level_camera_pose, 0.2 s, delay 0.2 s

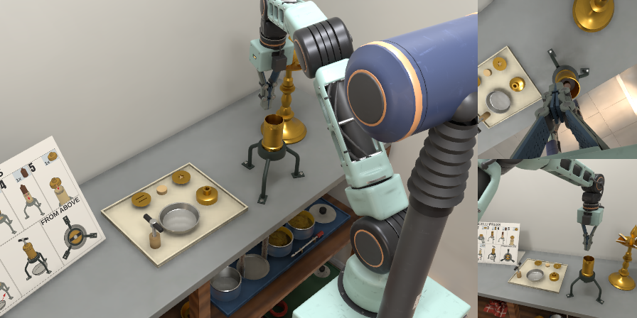R 94 875 1302, -3 100 6, 89 0 45, 0. Base. Camera 1145, 2 64 77, 100 -2 0
R524719575497600506589500545000 B500500500

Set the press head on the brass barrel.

R514721576493599515574495567015
